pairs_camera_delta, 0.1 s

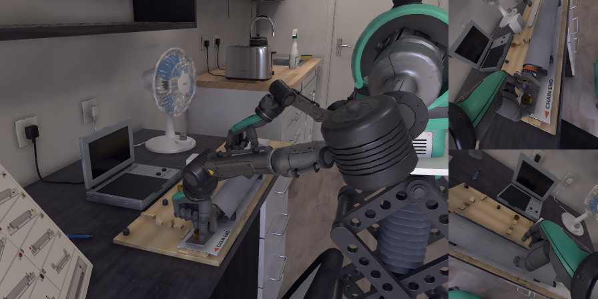R 46 26 1110, -6 99 16, -94 -11 33, 26, tips 15 18 125, 15 73 125, 6 43 74, -10 40 66, -21 39 59. L -57 185 881, 1 95 33, 32 31 -90, 22, tips 15 -22 124, 15 -74 125, 7 -43 74, -10 -41 63, -22 -39 57. Base. Camera 511, 0 -94 -33

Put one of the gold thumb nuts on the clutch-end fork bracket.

R: position x=-2 y=+0 z=+1 rotation rx=+0.0 ry=-0.5 rz=-0.2 grip=-3 thumb thumb_x=+0 thumb_y=+3 thumb_z=+0 index index_x=+0 index_y=-2 index_z=-1 middle middle_x=+0 middle_y=+0 middle_z=-1 ring ring_x=+0 ring_y=+0 ring_z=-1 little little_x=+0 little_y=+0 little_z=+0 | L: position x=+0 y=-2 z=+0 rotation rx=-0.1 ry=+0.0 rz=+0.0 grip=+1 thumb thumb_x=+0 thumb_y=+0 thumb_z=+0 index index_x=+0 index_y=+0 index_z=+0 middle middle_x=+0 middle_y=+0 middle_z=+0 ring ring_x=+0 ring_y=+0 ring_z=+2 little little_x=+0 little_y=+0 little_z=+1 | base forward=+0 left=+0 turn_left=+0.0
